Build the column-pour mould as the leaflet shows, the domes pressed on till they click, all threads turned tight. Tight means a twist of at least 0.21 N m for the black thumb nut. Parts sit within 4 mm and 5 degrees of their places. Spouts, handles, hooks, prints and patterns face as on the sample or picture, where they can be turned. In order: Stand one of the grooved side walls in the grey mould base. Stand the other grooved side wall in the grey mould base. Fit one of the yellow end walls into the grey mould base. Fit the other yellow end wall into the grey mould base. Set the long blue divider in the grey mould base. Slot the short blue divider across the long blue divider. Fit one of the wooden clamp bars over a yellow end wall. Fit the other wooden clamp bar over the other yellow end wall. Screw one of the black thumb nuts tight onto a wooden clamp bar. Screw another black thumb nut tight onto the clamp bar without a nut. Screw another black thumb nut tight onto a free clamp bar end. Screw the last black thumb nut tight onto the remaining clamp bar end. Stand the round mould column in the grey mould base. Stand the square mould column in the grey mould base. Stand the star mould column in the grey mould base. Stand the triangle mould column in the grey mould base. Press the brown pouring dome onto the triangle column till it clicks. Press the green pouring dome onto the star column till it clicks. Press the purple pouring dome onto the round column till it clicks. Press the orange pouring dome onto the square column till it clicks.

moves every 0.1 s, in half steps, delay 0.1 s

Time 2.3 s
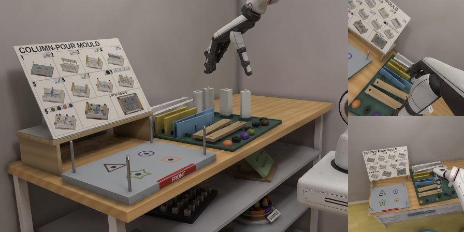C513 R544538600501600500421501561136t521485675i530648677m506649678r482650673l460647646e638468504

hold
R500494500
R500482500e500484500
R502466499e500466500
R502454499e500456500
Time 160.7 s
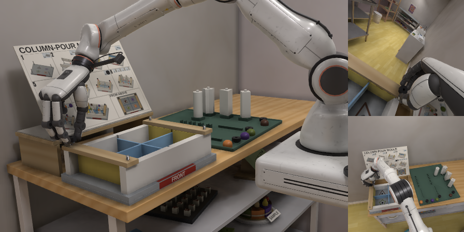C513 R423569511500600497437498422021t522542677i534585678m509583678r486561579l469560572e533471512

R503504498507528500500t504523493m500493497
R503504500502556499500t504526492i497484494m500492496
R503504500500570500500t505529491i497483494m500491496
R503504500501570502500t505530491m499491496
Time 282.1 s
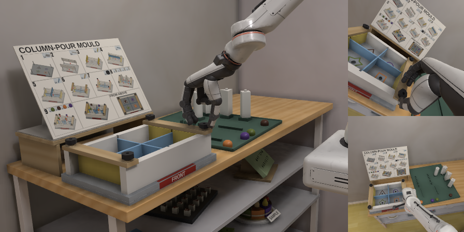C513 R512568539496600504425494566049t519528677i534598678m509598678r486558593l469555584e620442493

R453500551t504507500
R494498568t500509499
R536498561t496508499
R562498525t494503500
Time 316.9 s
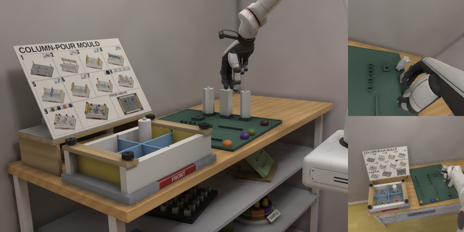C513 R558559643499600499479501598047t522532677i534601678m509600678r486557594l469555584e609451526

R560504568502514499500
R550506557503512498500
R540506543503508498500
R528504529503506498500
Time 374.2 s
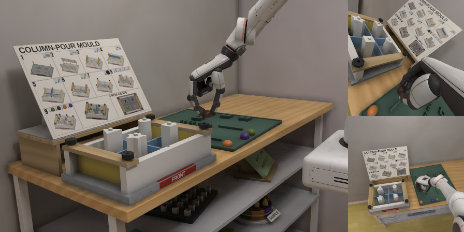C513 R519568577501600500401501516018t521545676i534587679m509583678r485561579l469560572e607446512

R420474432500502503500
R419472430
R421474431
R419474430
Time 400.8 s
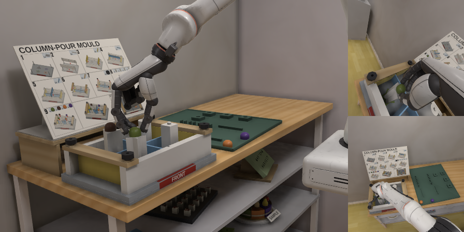C513 R470562505501600499401501513028t520541676i534595679m508585677r486560581l469559574e593448495

R503498500t501492500i500501499m501511501r500498505l501498504
R503496500t501500501i500497500r500496506l501498508
R503490500t500504500r500499507
R504482502t500504500m500499500l501499506
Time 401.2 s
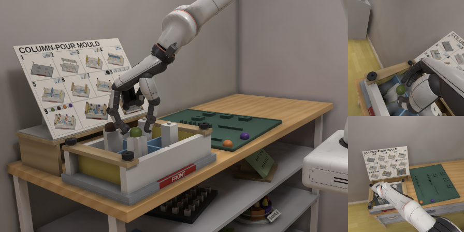C513 R470561505501600500401501513039t521536677i534596678m509596678r486556589l469556582e593448495

R508474504500498500500t500502500i500499500r500501505
R513470511
R521468519500496500500
R534472530500492500500
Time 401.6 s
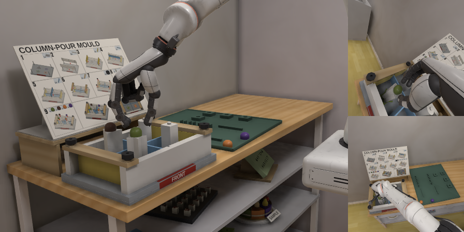C513 R472556507501600500401501511037t521538677i534595678m509596678r486557594l470555585e598446496

R547480542500488500500
R557488553500486500500
R567500563500484500500
R575510572500482500500
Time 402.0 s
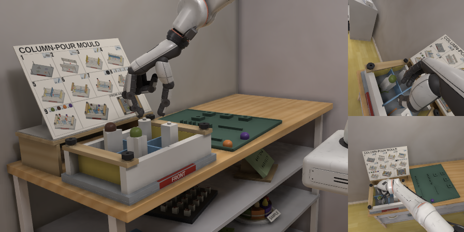C513 R483553518500600500400500501037t521538677i534595678m509596678r486557594l470555585e606444497

R580518575499480498500
R579520577499480498500
R579524577500480497500
R580526575502480499500
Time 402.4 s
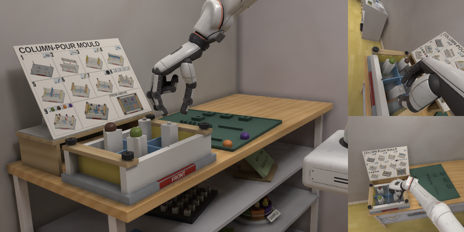C513 R500557534500600499401500486037t521538677i534595678m509596678r486557594l470555585e611444499

R580528575502480499500
R579532574500480497500
R576536573500480497500
R576540573500480497500
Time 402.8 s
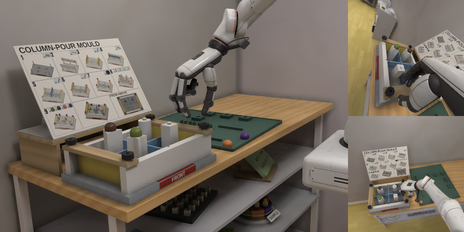C513 R516564550499600500404499472037t521538677i534595678m509596678r486557594l470555585e610444504

R576540573502482496500
R576542573501482494500
R578542572499480496500
R578544572500480497500
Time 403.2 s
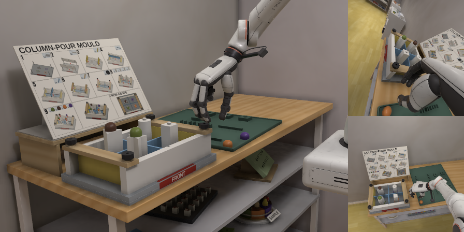C513 R532572565499600499409499459037t521538677i534595678m509596678r486557594l470555585e608447515

R578544572502480496500
R576542569502482496500
R570540563499484496500
R563536558499484496500
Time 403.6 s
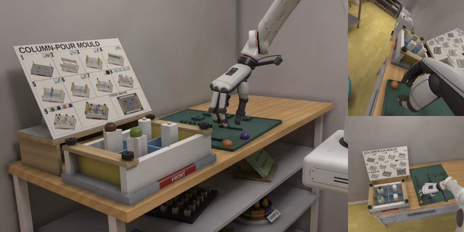C513 R547581580498600499415498447037t521538677i534595678m509596678r486557594l470555585e607452529

R554530548502486496500
R544524538502488496500
R530516525
R519510516500496497500
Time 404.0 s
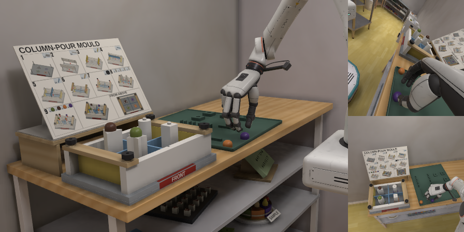C513 R556586589499600499420499440037t521538677i534595678m509596678r486557594l470555585e608457538

hold
hold
hold
R502506499
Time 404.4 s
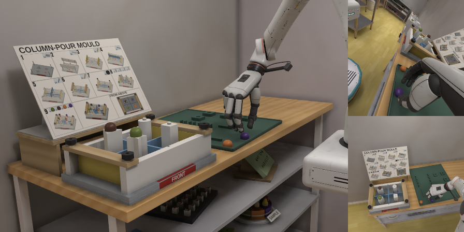C513 R557587590500600500420500440037t521538677i534595678m509596678r486557594l470555585e607457538

R502514499
R502522499
R502524499
R502520499
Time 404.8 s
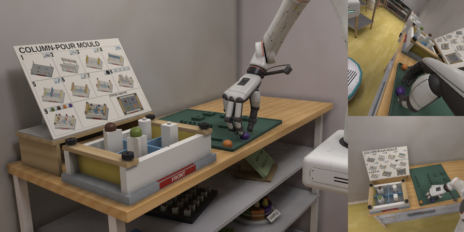C513 R557591590500600499420500440037t521538677i534595678m509596678r486557594l470555585e607459541

R502512499
R502506499
hold
R500498497
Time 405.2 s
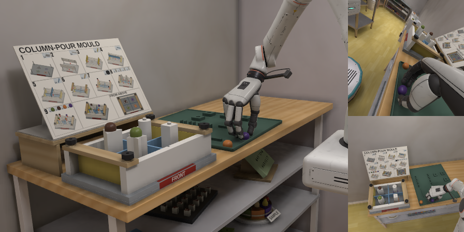C513 R558593590500600500420500440037t521538677i534595678m509596678r486557594l470555585e606460542

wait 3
Rt500505500i500495500m500495500
hold
Rt500505500i500494500m500495500
Rt500504500i500494500m500495500
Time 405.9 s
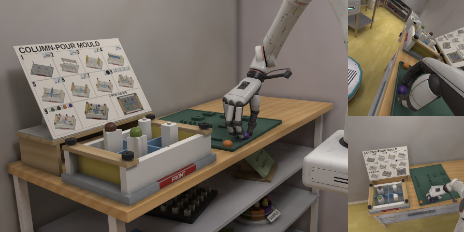C513 R558593590500600500420500440028t522542677i534591678m509591678r486557594l470555585e606460542

Rt500504500i500494500m500495500
Rt500499500i500499500m500495500
Rm500495500
Rt500507498i499496499m500498499
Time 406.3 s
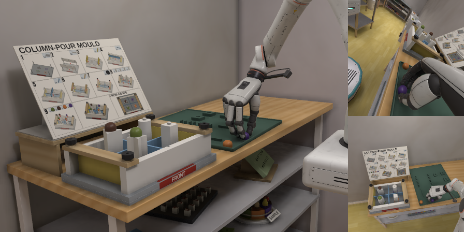C513 R558593590500600500420500440024t521542677i534587679m509586678r486557594l470555585e606460542

Rt501517496i499491498m500496498r499500496l500501497
Rl501501496
R502496499t502517495m500495497r500500496
R499490498i498491497m500494497r500500496l501501496
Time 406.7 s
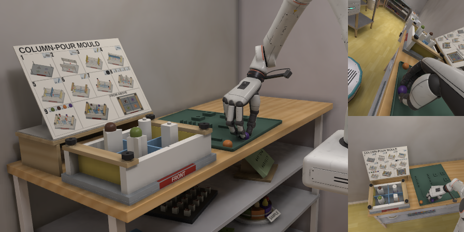C513 R558593590500600500420500440021t521544677i535586679m509586678r486557590l470556582e606460542

R494482495t502517496i498490497m500493497r500501496
R483474490t502516496r500501496l501501497
R470468482i498489497r500501496l500501497
R458462476
